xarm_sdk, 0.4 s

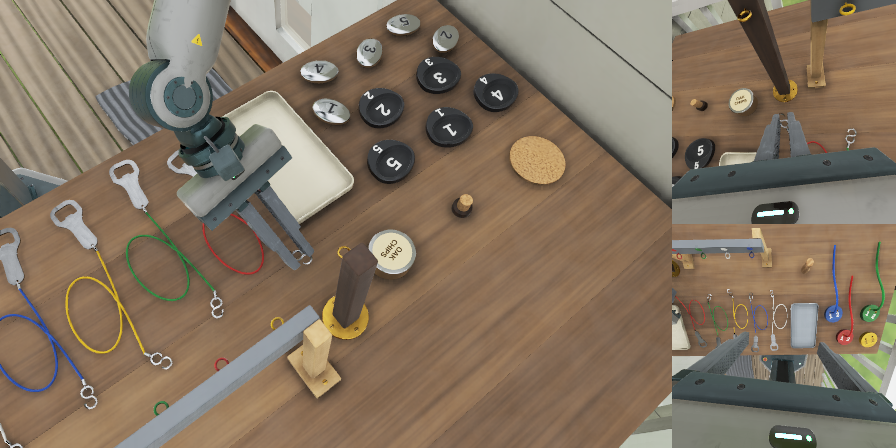R 517 73 1218, 0 0 -100, 0 -100 0, 128. L 554 544 919, 57 28 -77, 28 -95 -13, 14. Camera 805 421 1594, -35 25 -90, 48 87 6
right.set_servo_cartesian([517.2, 73.3, 1218.1, 180.0, 0.1, -0.1])
right.set_gripper_position(850)
left.set_servo_cartesian([553.7, 543.7, 919.4, -170.3, -38.5, 10.5])
left.set_gripper_position(96)

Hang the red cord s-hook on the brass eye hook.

right.set_servo_cartesian([517.4, 73.3, 1218.0, 180.0, 0.0, -0.1])
left.set_servo_cartesian([557.4, 546.0, 970.1, -147.0, -50.0, -8.9])
left.set_gripper_position(1)
